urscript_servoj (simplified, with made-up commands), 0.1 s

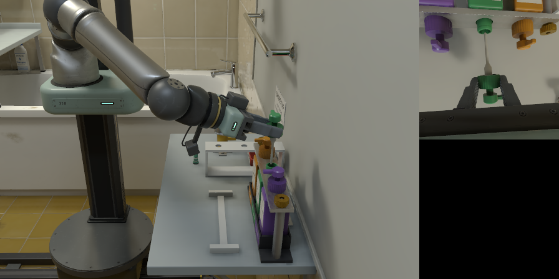R joints -14 69 38 57 43 51 -105, 577 554 235, -23 90 -36, -97 -25 0, 35. Torso joints 520. Camera 1324 417 572, -90 1 -44, 1 100 0
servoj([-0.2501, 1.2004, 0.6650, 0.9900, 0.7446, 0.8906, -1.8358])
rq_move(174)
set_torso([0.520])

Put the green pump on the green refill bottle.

servoj([-0.2529, 1.2416, 0.6686, 0.9800, 0.7419, 0.8790, -1.8657])
rq_move(188)
